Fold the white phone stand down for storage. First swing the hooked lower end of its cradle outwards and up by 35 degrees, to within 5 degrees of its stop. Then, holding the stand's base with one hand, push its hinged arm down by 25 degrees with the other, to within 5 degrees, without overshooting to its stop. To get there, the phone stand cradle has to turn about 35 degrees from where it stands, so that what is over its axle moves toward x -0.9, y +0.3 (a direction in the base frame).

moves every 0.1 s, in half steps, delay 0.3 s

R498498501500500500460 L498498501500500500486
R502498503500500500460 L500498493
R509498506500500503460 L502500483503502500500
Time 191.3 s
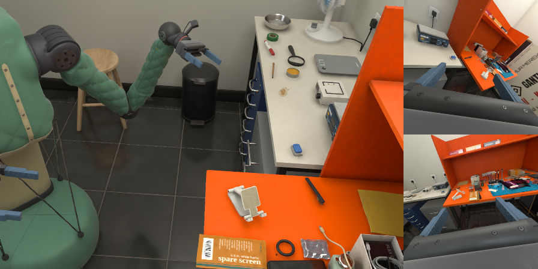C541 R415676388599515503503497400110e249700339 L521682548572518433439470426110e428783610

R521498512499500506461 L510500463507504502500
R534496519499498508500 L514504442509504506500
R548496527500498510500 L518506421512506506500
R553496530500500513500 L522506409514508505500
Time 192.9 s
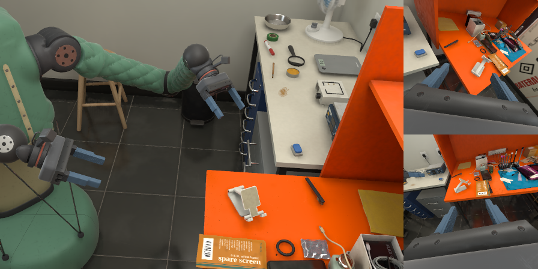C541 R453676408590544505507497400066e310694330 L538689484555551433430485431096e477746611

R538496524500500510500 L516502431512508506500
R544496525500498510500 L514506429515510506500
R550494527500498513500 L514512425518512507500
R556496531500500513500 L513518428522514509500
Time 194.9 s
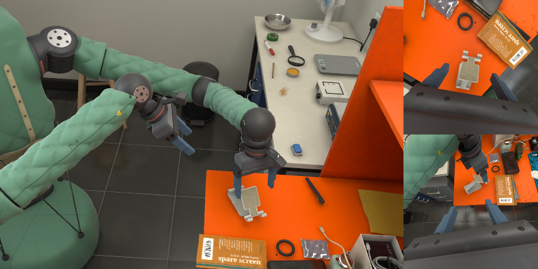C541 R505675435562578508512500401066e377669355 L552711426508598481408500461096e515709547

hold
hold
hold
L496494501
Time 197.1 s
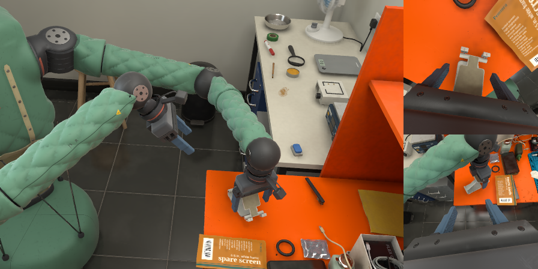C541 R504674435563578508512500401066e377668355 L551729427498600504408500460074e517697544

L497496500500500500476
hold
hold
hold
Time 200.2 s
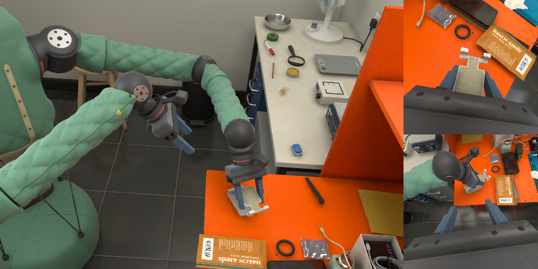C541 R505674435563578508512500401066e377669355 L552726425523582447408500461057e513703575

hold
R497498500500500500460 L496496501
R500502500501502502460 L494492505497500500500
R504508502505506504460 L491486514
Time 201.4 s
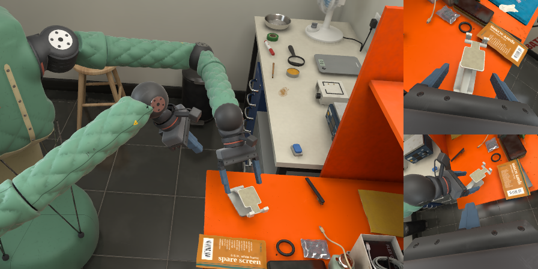C541 R513685437557582510488521403000e384676360 L545722442526575439408500461096e507697598

R532538503523528510500 L489532528
R532538506526528511500 L499542508497500500500
R532538506526528511500 L508548487
R532538506526528511500 L512546476e512530469
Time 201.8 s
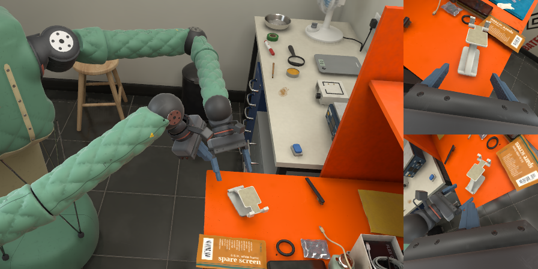C541 R519692437552584514470534411000e387682364 L541725452528570435408501461096e502691611

R533536508523526510500 L511536474
R532536506523526510500 L509522478499500498475
R529534508523528510500 L504512485
R529534506524528509500 L501506492500500500460
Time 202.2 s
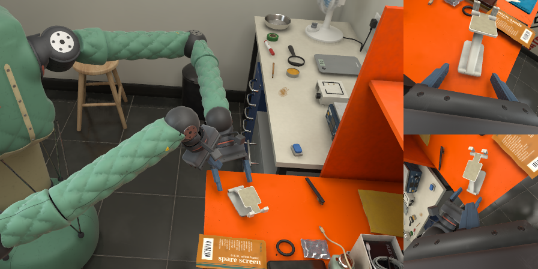C541 R528702439548585520447547429000e394691372 L543736449528570434408500461096e502695609

R530536507524526509500 L499500496500500500474
R532538506523526510500
R532538509520524510500
R530538510518520507500
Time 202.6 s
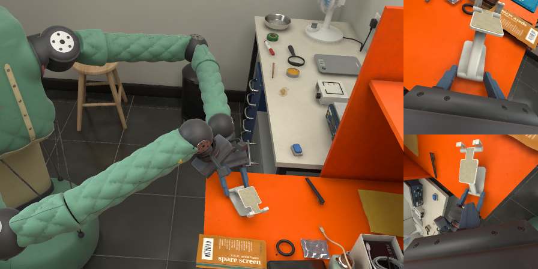C541 R534709440546585526433552447000e397696376 L544738447528570434408500461061e503697607

R528538511514514505500
R525540514507508502500
R521536514503504500500
R515530514
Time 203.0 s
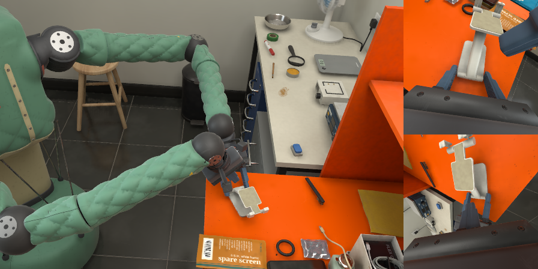C541 R541718442545584530422553467000e400702383 L544738446528569434408500461061e503697606

R512522509
R506512505
hold
R498498501
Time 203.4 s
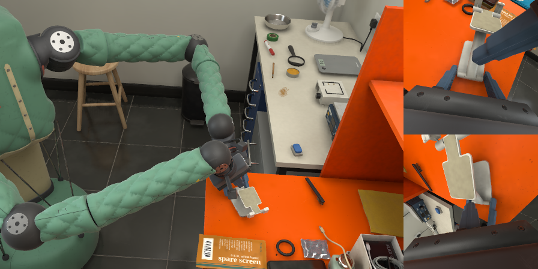C541 R546726445544584531421553470000e403706388 L544738446528569434408500461061e503697606

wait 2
R497498500
R499500498
R499502496
R499506496
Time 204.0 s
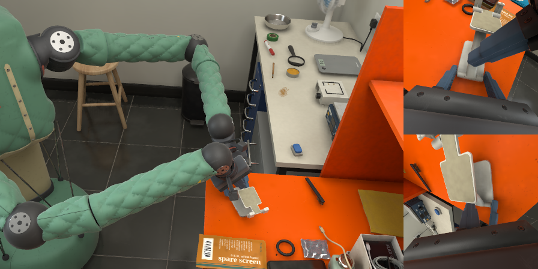C541 R547728445545584531421553470000e404707390 L544738446528569434408500461061e503697606

R501510494
R502512493
R501512492
R501516492
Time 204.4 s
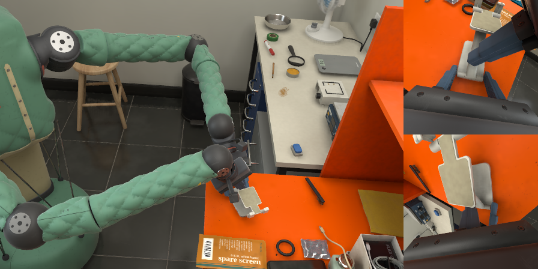C541 R547729444545584531421553470000e404707390 L544738446528569434408500461061e503697606

R501516494
R499512496
R499508498
R499506498
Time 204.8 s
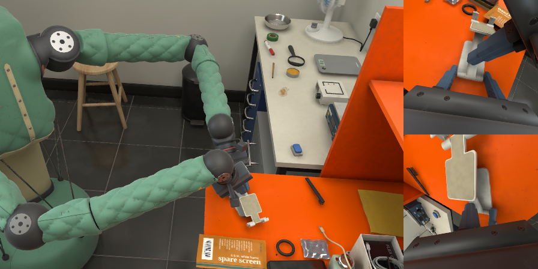C541 R548732443545584531421553470000e404709390 L544738446528569434408500461061e503697606

hold
hold
hold
R495496496 L497498500502500499534
R490486493
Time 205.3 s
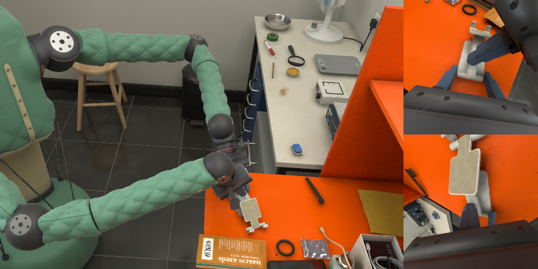C541 R548734443545584531421554470000e403710391 L544738446528569434408500461061e503697606

R480470487
R473452480500502500540 L497498500500500500500
R465436474500502500540
R463426468500500500540 L494496499
R461420462500498500540e486466468 L495490504
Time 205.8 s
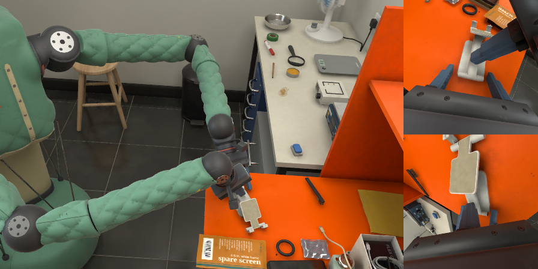C541 R546731441545584531421553470000e402709388 L545739447528569434408500461087e503697606

R463422460500500500540 L494484509
R468428461500500500540 L492472519
R473436468501500502530 L488462527
R478454474 L485452534
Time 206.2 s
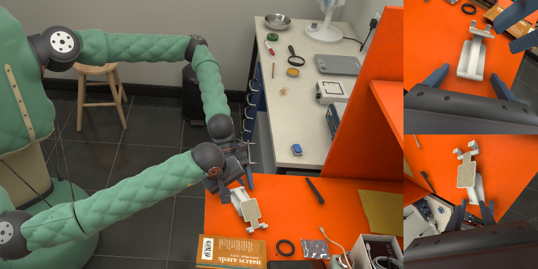C541 R538715433545584531421554470055e396702378 L544738447528569434408500461095e502696607

R485468484 L482446536
R492484493 L483444538
L482444539
L484450535
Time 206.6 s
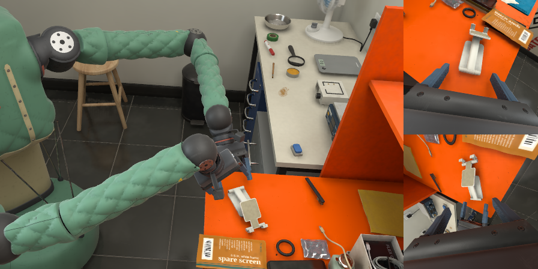C541 R534705427545584531421553471095e394698374 L542731452528569434408500461095e501692612

R497498500 L484458529
L488470521
L491478512
L495488506
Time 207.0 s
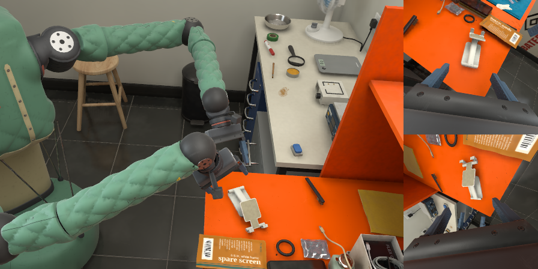C541 R533703426545584531421553471095e394697374 L538720460529569434408500461095e496682621

L497494502
hold
hold
hold
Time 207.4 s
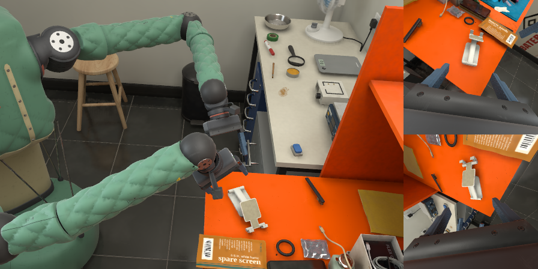C541 R533703426544584531420553471095e394697374 L537716463528569434408500461095e495680623

hold
hold
hold
hold
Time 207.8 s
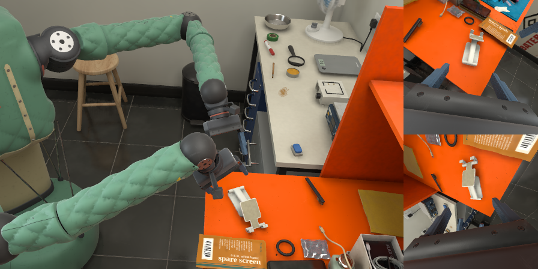C541 R533703426544584531420553471095e394697374 L537716463528569434408500461095e495680623

hold
hold
hold
hold
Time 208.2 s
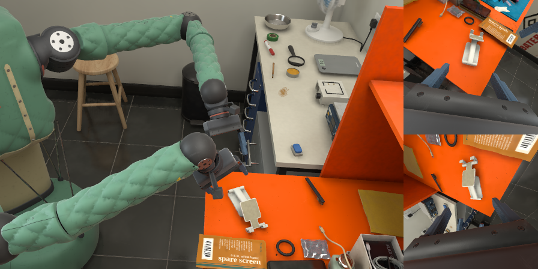C541 R533703426544584531420553471095e394697374 L537716463528569434408500461095e495680623

done
